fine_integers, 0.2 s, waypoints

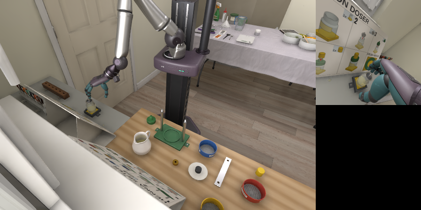R 465 -293 141, 11 -17 -98, 63 -75 20, 70, tips 15 4 124, 21 89 125, 4 89 125, -13 89 122, -28 91 108. Base. Camera 1053 343 771, -69 -31 -66, -41 91 0
46485,-29305,14111,27709,10041,660,7026,1454,398,12425,2065,8905,12548,369,8943,12520,-1282,8946,12188,-2799,9135,10821,0,0,0

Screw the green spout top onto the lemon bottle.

45696,-25580,13179,25787,12527,1418,6980,1462,408,12427,2062,8923,12547,351,8903,12509,-1280,8964,12187,-2868,9102,10863,1,-6,0
